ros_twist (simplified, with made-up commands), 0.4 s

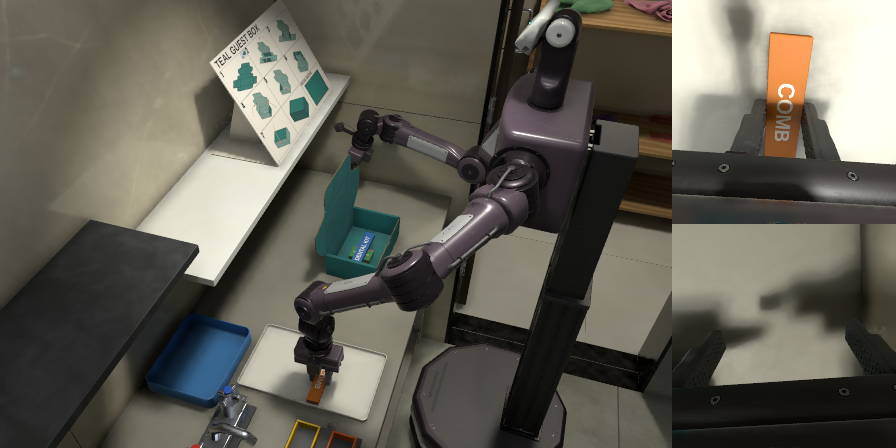R 612 -269 101, 27 3 -96, 2 -100 -3, 110. L 420 460 21, -1 0 -100, -100 -7 1, 31. Base. Camera 52 1225 1276, 29 -69 -66, -93 -37 -2

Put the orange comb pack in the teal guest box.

right_twist: {linear: {x: -0.001, y: 0.000, z: 0.000}, angular: {x: 0.00, y: 0.00, z: 0.00}}
right_gripper: {position: 0.110}
left_twist: {linear: {x: 0.016, y: -0.122, z: 0.114}, angular: {x: 0.00, y: -0.07, z: 0.00}}
left_gripper: {position: 0.028}
cmd_vel: {linear: {x: 0.000, y: 0.000}, angular: {z: 0.000}}
